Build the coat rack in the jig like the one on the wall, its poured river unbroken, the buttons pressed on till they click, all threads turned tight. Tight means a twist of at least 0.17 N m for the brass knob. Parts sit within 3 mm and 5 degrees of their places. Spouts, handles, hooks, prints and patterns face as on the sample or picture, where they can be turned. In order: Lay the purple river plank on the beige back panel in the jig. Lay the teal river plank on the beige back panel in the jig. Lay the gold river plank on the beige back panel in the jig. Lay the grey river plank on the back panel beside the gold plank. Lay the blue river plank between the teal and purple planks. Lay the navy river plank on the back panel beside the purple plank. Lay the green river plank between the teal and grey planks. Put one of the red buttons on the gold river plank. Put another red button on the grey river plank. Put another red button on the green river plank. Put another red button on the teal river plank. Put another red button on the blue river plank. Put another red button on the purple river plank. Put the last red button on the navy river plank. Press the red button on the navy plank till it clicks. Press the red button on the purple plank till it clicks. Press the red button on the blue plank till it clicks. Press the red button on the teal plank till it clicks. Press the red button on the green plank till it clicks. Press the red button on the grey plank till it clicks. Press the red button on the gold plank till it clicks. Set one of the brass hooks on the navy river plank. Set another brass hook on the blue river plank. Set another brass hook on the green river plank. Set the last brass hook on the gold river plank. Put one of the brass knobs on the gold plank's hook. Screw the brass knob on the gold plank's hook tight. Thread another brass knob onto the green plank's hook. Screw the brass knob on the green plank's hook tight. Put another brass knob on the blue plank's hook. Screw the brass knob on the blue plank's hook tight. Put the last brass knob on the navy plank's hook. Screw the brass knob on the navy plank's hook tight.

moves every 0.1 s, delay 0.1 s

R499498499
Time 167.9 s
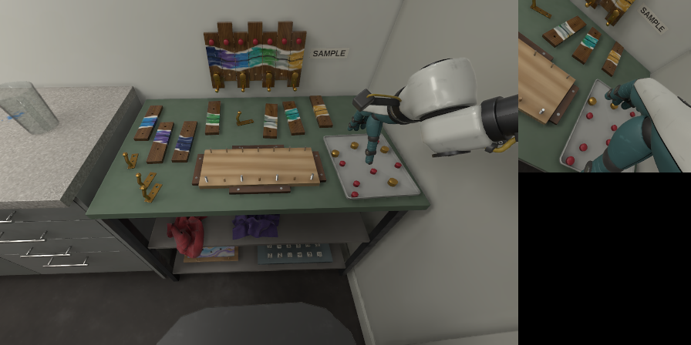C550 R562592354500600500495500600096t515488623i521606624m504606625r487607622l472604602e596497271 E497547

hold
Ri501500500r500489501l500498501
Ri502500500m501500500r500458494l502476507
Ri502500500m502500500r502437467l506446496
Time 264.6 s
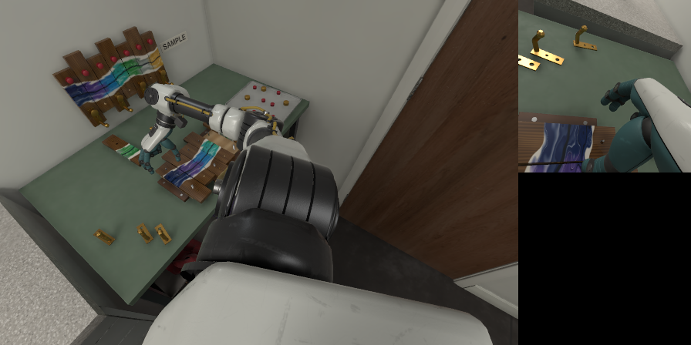C554 R418649370505598481410497457076t514501624i524593626m506592625r490540564l478539559e500594346 E421554

R482497519501531501500r500500502
R485498519501531501500
R487498519501532501500
R491498518500531501500
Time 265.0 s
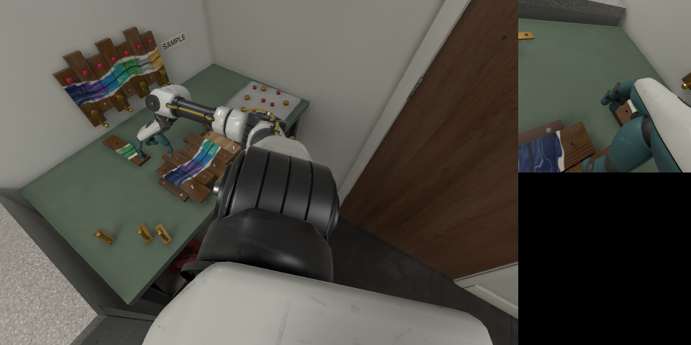C554 R410649379496598482400496500076t514501624i524593626m506592625r490540566l478539560e503595346 E421554

R493498518500531501500
R496498517500531500500
R499497516500531500500
R502498516500531500500
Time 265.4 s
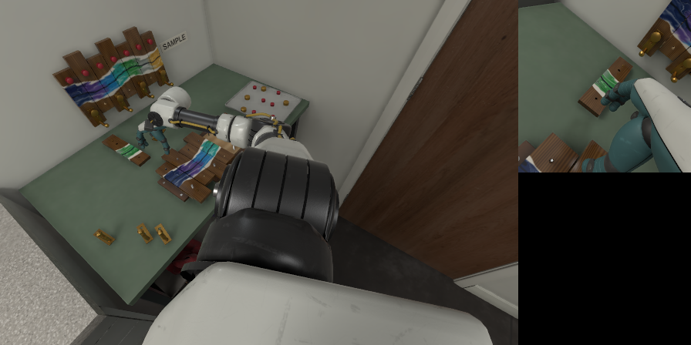C554 R408648386489598484408496539076t514501624i524593626m506592625r490540566l478539560e505597344 E421554

R504498516500531501500
R507498516500531501500
R509498515500531500500
R511497515500531500500
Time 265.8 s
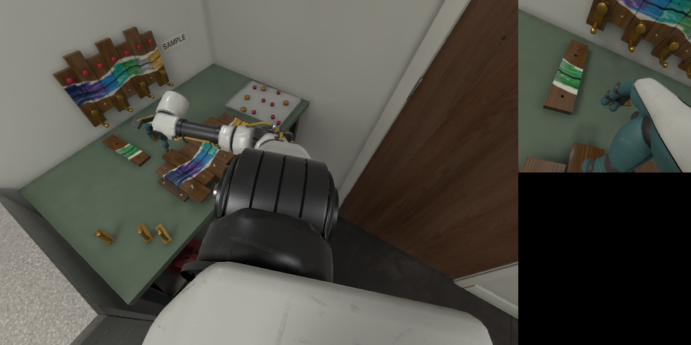C554 R410648394482598491438496578076t514501624i524593626m506592625r490540566l478539560e506601341 E421554

R513497515500532500500
R516498515500531500500
R518498515499531500500
R521498515499531500500
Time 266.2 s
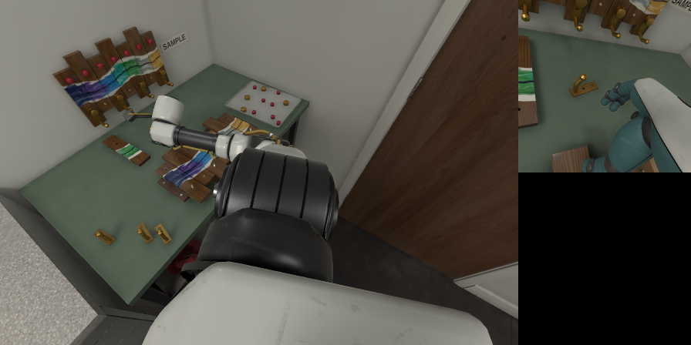C554 R417648401479598499478496598076t514501624i524593626m506592625r490540566l478539560e504605338 E421554

R522497514500531500500
R525498514500531500500
R526497514500531500500
R528497514499531499500
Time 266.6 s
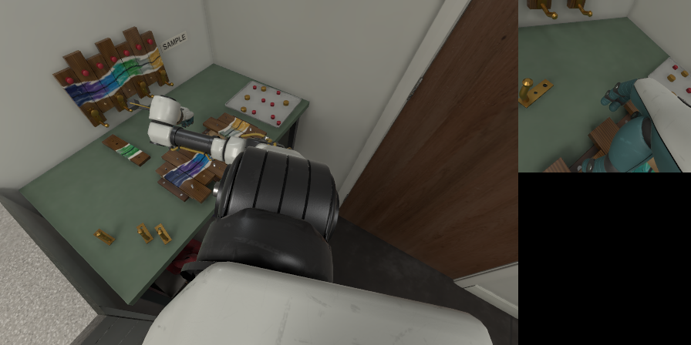C554 R425647407480598507517497598076t514501624i524593626m506592625r490540566l478539560e501606337 E421554

R531498513499531499500
R532498513499530500500
R534497513500531500500
R536496513500531499500
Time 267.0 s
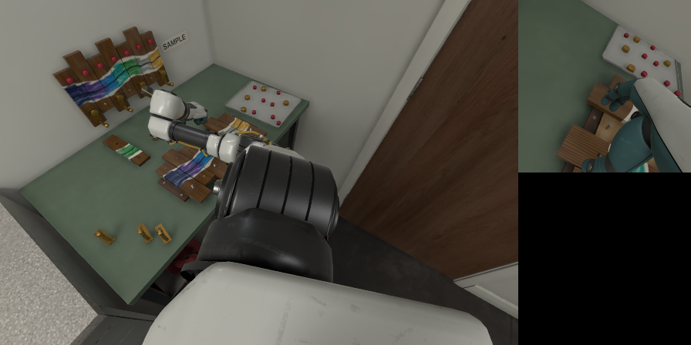C554 R439647414484598513559498581076t514501624i524593626m506592625r490540566l478539560e498605338 E421554

R537497513500530499500
R536497512499528499500
R532498509499524500500
R525497506500518500500
